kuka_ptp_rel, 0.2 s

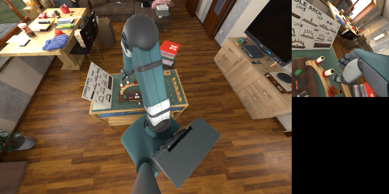R joints 13 22 130 -11 -13, 530 -99 1056, 1 -14 -99, 100 -4 2, 28, tips 15 25 125, 24 68 126, 7 68 125. Torso joints 775. Base. Camera -9 131 1709, 38 -31 -87, -63 -77 0

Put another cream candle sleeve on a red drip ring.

PTP_REL {A1 0.53, A2 -1.95, A3 3.08, A4 -1.01, A5 1.37}
GRIP(27.5)
